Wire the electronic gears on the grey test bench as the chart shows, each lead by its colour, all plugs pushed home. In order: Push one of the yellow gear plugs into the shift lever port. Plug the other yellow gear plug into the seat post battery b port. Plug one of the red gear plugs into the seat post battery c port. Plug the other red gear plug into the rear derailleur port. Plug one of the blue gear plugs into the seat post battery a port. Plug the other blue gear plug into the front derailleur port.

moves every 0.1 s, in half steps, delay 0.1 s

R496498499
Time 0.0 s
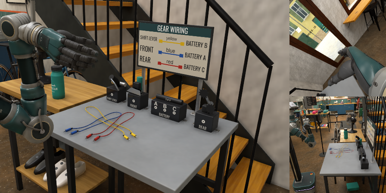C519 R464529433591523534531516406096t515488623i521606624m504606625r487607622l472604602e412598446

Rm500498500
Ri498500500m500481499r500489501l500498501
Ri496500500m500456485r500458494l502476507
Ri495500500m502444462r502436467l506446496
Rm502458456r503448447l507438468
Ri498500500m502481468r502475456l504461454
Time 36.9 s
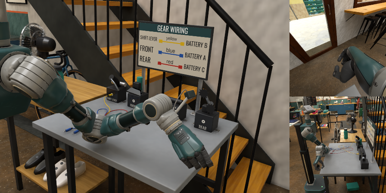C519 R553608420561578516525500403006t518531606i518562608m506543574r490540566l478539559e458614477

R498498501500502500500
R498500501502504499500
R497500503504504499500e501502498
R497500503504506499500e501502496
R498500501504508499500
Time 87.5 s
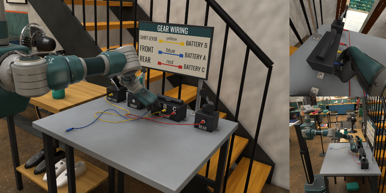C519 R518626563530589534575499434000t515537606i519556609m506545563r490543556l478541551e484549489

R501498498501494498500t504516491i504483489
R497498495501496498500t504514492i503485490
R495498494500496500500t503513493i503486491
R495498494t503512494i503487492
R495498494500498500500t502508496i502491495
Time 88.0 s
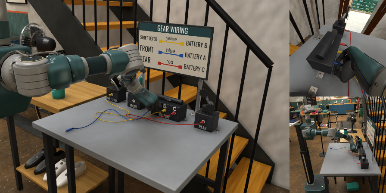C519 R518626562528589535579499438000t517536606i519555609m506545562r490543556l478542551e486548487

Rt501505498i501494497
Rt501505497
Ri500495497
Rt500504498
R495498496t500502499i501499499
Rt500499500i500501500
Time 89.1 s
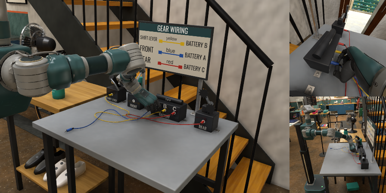C519 R516625560528589535579499438004t518532606i519558609m506545562r490543556l478542551e488546485

R468460461506498495500t500501500r500498506l500499503
R452446439511496493500t500502500m500500506r500499504l501498506
R439442421514496490500m500500506r500499506l500500503
R437450418514496488500m500500505r500499505l500500503
R446464431514498490500i500499500m500500504l500500502
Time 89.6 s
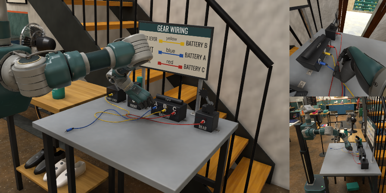C519 R506615547532585543580500440007t518532606i518563608m506544570r490541561l478540557e494536475

R458478452511498491500r500500502
R474486469508498494500r500500501
R486494483l501500501
R494498494502500499500
hold
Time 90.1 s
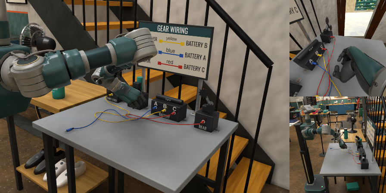C519 R497609535537578551582500442006t518532606i518562608m506544574r490540566l478540559e497532468

Rl500499501
hold
hold
Re498494501
R495502496501504504500
R490510493505510510500e500498500
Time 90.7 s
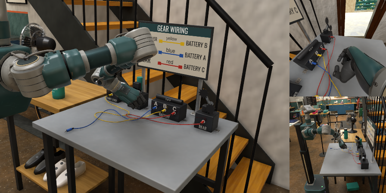C519 R497609535536578551581501441006t518532606i518562608m506544574r490540566l478539560e496531468

R486520485509520517500e500498500
R479528481511528524500e500498500
R472534477513536531500e501500498
R465538471516548536500e501500498
R456540466517558539500e500500500
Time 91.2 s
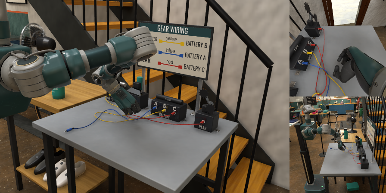C519 R491617530532580551557526422006t518532606i518562608m506544574r490540566l478539560e496531468

R447540463517568541500e500500500
R435538459514578542500e500500500
R426532461512590541500e500500500
R417524462509598540500e500500500
R412516467502604540500e501500498
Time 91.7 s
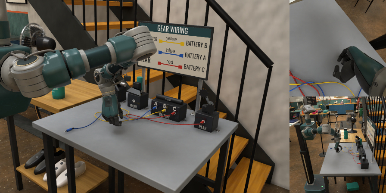C519 R474627519536586536476546414006t518532606i518562608m506544574r490540566l478539560e496530469

R406506473495608538500e501500498
R403496483487610536500e500502500
R404488492481608534500e503502497
R410482502478604531500e503504497
R417476512474600530500e503504497
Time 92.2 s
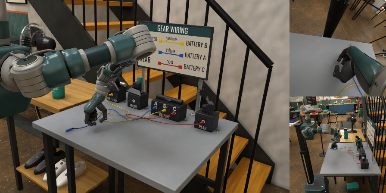C519 R449626513522597492405520476006t518532606i518562608m506544574r490540566l478539560e495530469

R425470519470592529500e503506497
R436468526469582526500e502504499
R448470528472572523500e503506497
R458472529475560520500e503504497
R470478524478548518500e503504497
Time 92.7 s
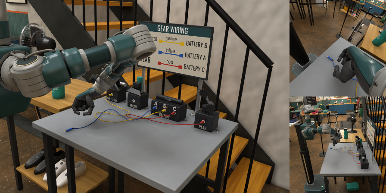C519 R432618519484592464411502545006t518532606i518562608m506544574r490540566l478539560e496530469

R477484520483536514500
R486490512489522507500
R492494506495510503500
R496498501
hold
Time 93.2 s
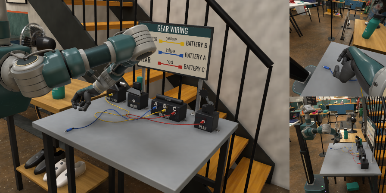C519 R429616522470587460420501561006t518532606i518562608m506544574r490540566l478539560e495530469

hold
hold
R499500498
R501500496500502500500
R501498496500504500500
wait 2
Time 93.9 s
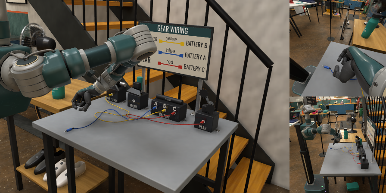C519 R429616521470587461422501562006t518532606i518562608m506544574r490540566l478539560e496530468

hold
hold
hold
R496500499500498500500
R496500501500496500500
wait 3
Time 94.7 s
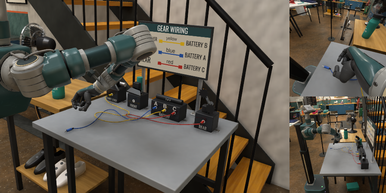C519 R429616521470587460420500561006t518532606i518562608m506544574r490540566l478539560e496530469

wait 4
R498500499
R499500498500502500500
hold
R499498498500502500500
hold
hold
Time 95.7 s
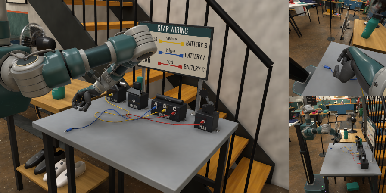C519 R430616521469587460421500562006t518532606i518562608m506544574r490540566l478539560e496530468

hold
R496500501
R496500501500498500500
hold
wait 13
R487516488501500498500
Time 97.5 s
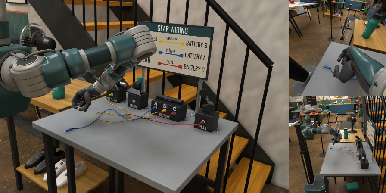C519 R429616521470587460421500561006t518532606i518562608m506544574r490540566l478539560e496530468

R478534475
R472548468
R474556469
R474562469
R475562472
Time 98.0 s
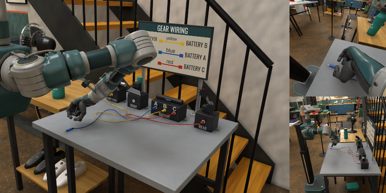C519 R424629514470587460421501561006t518532606i518562608m506544574r490540566l478539560e496537471

R483548480
R492530491
R498518499
R498512501
R498506501
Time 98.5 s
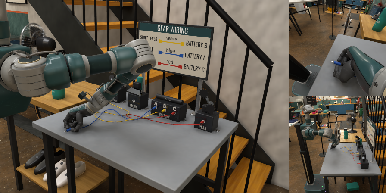C519 R422637512470587460421501561006t518532606i518562608m506544574r490540566l478539560e496542472

hold
hold
Rt499505500i500495500
hold
hold
Rt500501500
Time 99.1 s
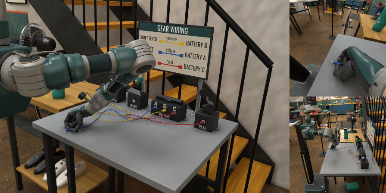C519 R422637512470587460421501561001t518535606i518558608m506544574r490540566l478539560e496542473

Rt500500499i500497499m500500499l501500499
Rt500504497i501494497m500500497r500500497l501500497
Rt501507496i502492496
Rm500500497r500500497
Rt501508497i502492497m500500497r500500497l501501497
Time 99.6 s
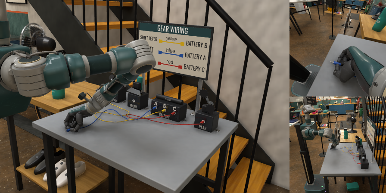C519 R422637512470587460421501561000t518536605i519556607m506544571r490540563l479539557e496542473

Rt500507497i500493497m500500497
Ri500492496m500500497r500500497
Rt500508496m500500497r500500497l500500498
R498502499t501508496m500500497l500500498
R498498499m500500497r500501497l500500498
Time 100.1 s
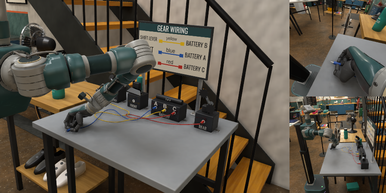C519 R422637512470587460421501561000t518536605i519556607m507544566r490540559l479540553e496542473

R498488499
R501474502497508503500t501507497i501493497m500501498l500501499
R506462508489520509500t501504498i501496498m500501498r499501499l500501499
R515458513486534512500t501503499i501497499
R523458520488548513500r499502499l500501499
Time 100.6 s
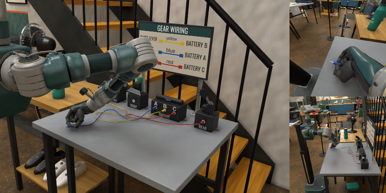C519 R423630513460583460430501571000t518536606i519556608m507545563r490541557l478541552e499540467

R530462526490558512500i500497498
R532470531495562509500i500497498m500500501r500501500
R535476536498560506500
R535482536499560502500
R535486536500560500500
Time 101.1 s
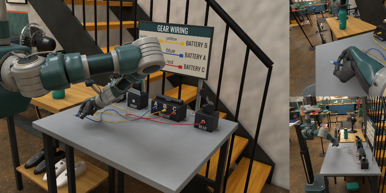C519 R432622523438577486478500598000t518535606i519556608m507545564r490543556l478541551e503536452

R537488536501560498500
R539492537501560498500t500504498i501496498
R536494538501560498500
R536496538501560498500t500505498i501495498e509528484
R536498538501560498500e512558481
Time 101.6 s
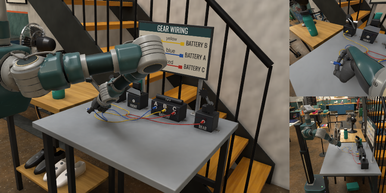C519 R443620535441578521533500594000t518535606i519556608m507545564r490543556l478541551e505537448

R537502536500560500500t501506498m500500499e510574486
R536502538500560500500t501507497i501494497r500500499e505564506
R536502540501562498500i501493496e498552529
R533502542501562498500t501508496i501492495e492554539
R533504542501560498500t501509496i502491495
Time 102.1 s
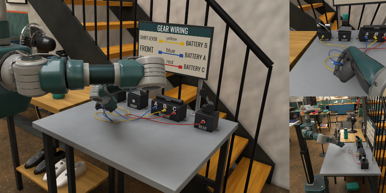C519 R454620546461578549579500562000t518536606i519556608m507545563r490543556l478541551e505553451

R534506540501560498500t501509495r500501500
R533504542502560499500e474544565
R533506543502562499500e469566560
R533506543501562498500e462584555
R533508542500562500500e455578557
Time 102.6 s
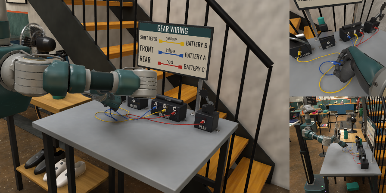C519 R466622557494578563599499510000t518536606i520556608m507545563r490543556l478541551e498568467

R533510543498562499500
R532510545496560499500
R530510545494560500500
R529510542489562503500e433510576
R523510534485554508500
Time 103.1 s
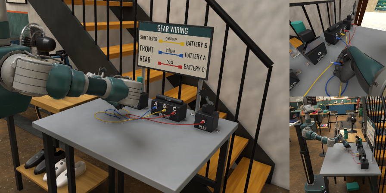C519 R477625568526581552589499455000t518536606i520556608m507545563r490543556l478541551e482577486

R517506528483542509500
R514504523485528508500
R514500523493512504500t502508496i501492495
R513498519t502505498i500495497
R509498513t501504498
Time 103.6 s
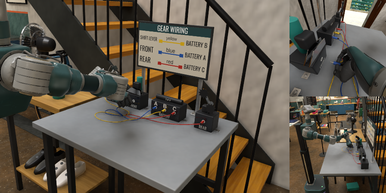C519 R482627574531588537577499437000t518536606i520556608m507545563r490543556l478541551e472577496

R503498509
Rm500500501
Ri500496498
hold
R498498499
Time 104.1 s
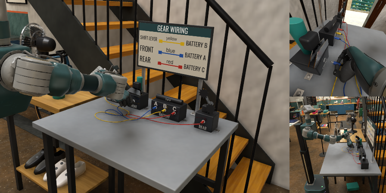C519 R482627576531587537578499437000t518535606i519556608m507545564r490543556l478541551e471576496

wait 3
R498496501
hold
R496498499
hold
R498500499
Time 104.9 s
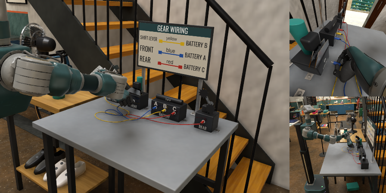C519 R482626576531587537578499437000t518535606i519556608m507545564r490543556l478541551e471576497

R505498506499496502500
R509498511499492502500
R510498514
R507500512
R503498509
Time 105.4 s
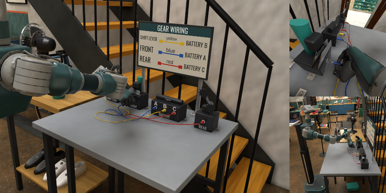C519 R484626579529588538580500440000t518535606i519556608m507545564r490543556l478541551e470575497

R503498505
R501498504
R499498504
R501498504
R501498504
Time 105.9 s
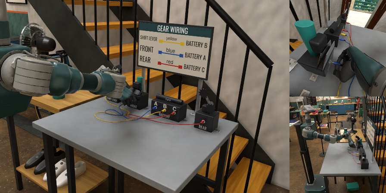C519 R486626580529588538580499440000t518535606i519556608m507545564r490543556l478541551e469575498

hold
hold
R498500499
hold
Rt501505498i501494497r500499501l500500501
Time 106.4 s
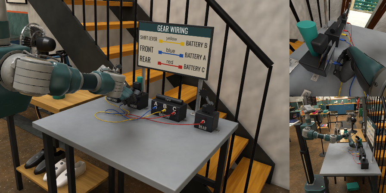C519 R486626581529588538580499440000t518536606i519556608m507545564r490543556l478541551e469575498

R499500502t502509496i502491495m500500501
R503500505500502500500t502512494i503489493
R504498507500504500500t502513493i503488492m500500499r500500499
R504498507500504500500t502515492i503486491l501500499
R506498508500504500500t503518490i504484489r500501499
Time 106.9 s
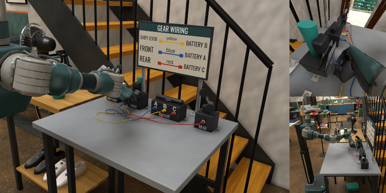C519 R486626582530588537579500438000t518536606i519556608m507545564r490542557l478541552e467575500

R506498508500504500500t503520488i504482487
R505498510500504500500t504522486i505480485
R507498511t505524484i506478482
R509498511500504500500
R509498511
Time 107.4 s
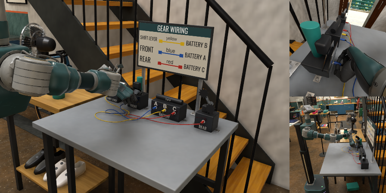C519 R487626583531588536577500436000t516537606i519556608m507545563r490543556l479541551e464574502

R510498514501504498500t506523485
R507498511501504498500
Rt505523484i505477483
hold
R508498509
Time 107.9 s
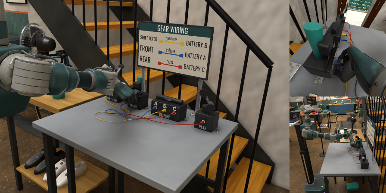C519 R488626584532588535575499434000t515537605i518556608m507545563r490543556l479541551e461574503

hold
Rt506521486i505478484
R505498504502498501500t505517489i504482487
R502500501502494501500t505515491i503484489
R499500496500494500500t505513493i503485491
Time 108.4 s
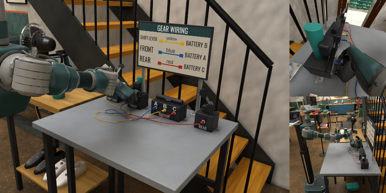C519 R488626584531588536576500435000t514537605i519556608m507545563r490543556l479541551e463574502

R498500493500494500500t505512494i503487492
R496498493t504511494i502488492e514492494
R496500493500498500500t503511494i502489493e509492497
R495498494498498499500t502510494i502490494e501502498
Re498504499
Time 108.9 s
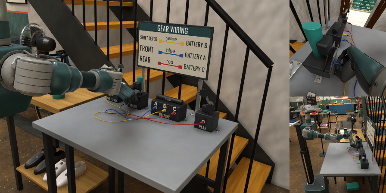C519 R488626583530588537578499438000t516536606i519556608m507545563r490543556l479541551e467574501

hold
hold
Rt501510495i502491495
Re492518498
Re487534496
Re483542495
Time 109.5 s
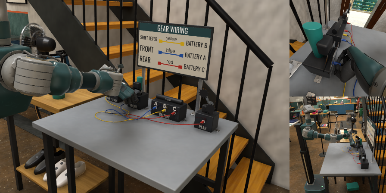C519 R488626583530588537578499438000t516536606i519556609m507545563r490543556l479541551e466577500

Re478542495
Re476540497
Re474538496
Re471536498
R497500497e467534498
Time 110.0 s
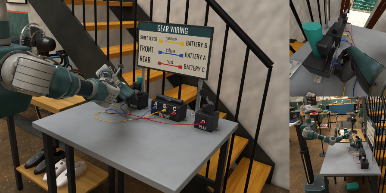C519 R488626583530588537578499438000t516536606i519556609m507545563r490543556l479541551e460587499

Re466530500
R497500495t501506497i501494497e473524500
Rt500501500i500499500e486512498
R496500493t500499500i500501500
R493500489t500498500i500502500e507498496
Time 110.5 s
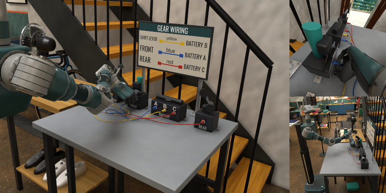C519 R487626583530588537578499438000t517536607i519556609m507545563r490543556l479541551e456593498

R491498489t500498499i500503499e512498495
R490494486t500497500i500503500e514500494
R487488481t500493500i499508500m500499503r500498502l500499501e516504488
R481476473502500499500t500488500i498512499m500499507r500497504l500499503
R479470466505498497500t499488501i497515499m500499509r500498506l501498506
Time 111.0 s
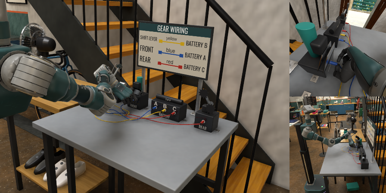C519 R485624579530588537578499438009t517529606i519563609m507544564r490542557l478541551e460594495

R478472464506496495500t500491501i498510499l500499505e508530473
R477474466506496495500t500496500m500500505r500500503e461560476
R478478464506498495500r500500502l500500502e415582478
R478480456504502495500r500500502l501499502e411576475
R469472436506500494500r500500502l500500502e414570465
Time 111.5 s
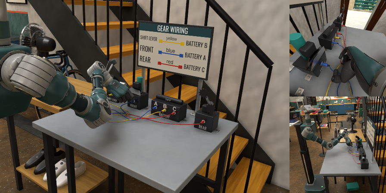C519 R479617570532585543580500440025t516519607i517575608m507543574r490540563l478539557e449610487

R462466419509498492500r500500502l500500502e415568455
R464470420509498490500r500500502e431556452
R469478438509500490500e456538459
R475486459507500492500e475524472
R482492476506498495500e487514481
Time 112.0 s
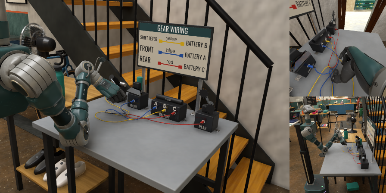C519 R471610552536579550581500441025t516519606i517575608m507543574r490540566l478539560e434623476

R489496488
R495498496501500498500
hold
hold
hold
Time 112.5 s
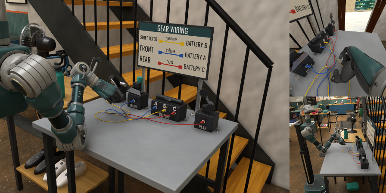C519 R470609550537577551582500442025t516519606i517575608m507543574r490540566l478539560e434624475

hold
hold
hold
hold
hold
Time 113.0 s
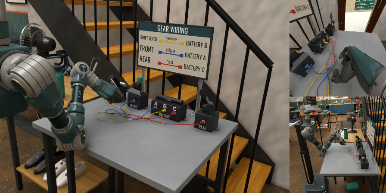C519 R470609550537577551581500442025t516519606i517575608m507543574r490540566l478539560e434624475

hold
hold
hold
hold
hold
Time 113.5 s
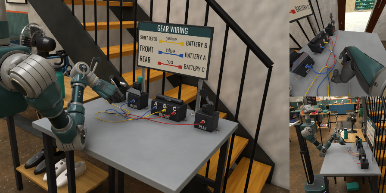C519 R470609550537577551581500442025t516519606i517575608m507543574r490540566l478539560e434624475

done
